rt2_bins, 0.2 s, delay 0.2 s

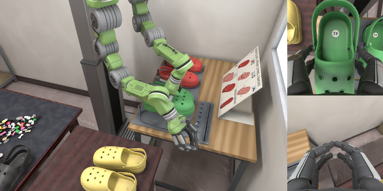R 562 -463 158, 67 -24 -70, -37 -93 -3, 0, tips 19 -8 146, 18 5 146, -18 13 146, -18 -14 147. L 370 -208 133, -29 -6 -95, -4 100 -5, 109, tips 18 62 147, 18 -63 147, -18 -54 147, -18 53 147. Base. Camera 571 -1011 898, -28 70 -66, 94 34 -3

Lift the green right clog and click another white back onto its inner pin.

0 129 141 132 126 130 130 255 128 128 128 128 128 128 128 128 128 128 128 128 158 157 143 105 111 150 64 128 128 128 128 128 128 128 128 128 128 128 128 128 128 128
